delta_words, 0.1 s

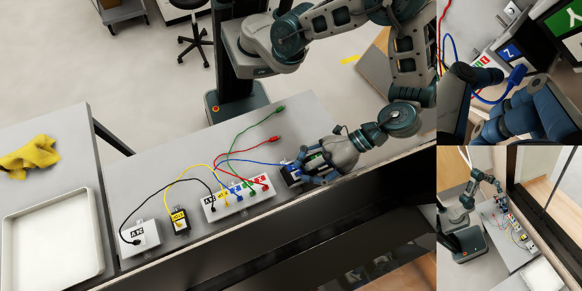R 237 615 164, -65 72 -26, 37 0 -93, 24, tips 0 -23 158, -17 0 122, 0 20 156, 23 0 93. Base. Camera 717, -4 92 38, 100 4 0

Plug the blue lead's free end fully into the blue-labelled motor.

R right 3 up 1 near 3 tipaway 0 open 5t500500500i493500485m500505501r501500505 B500500500
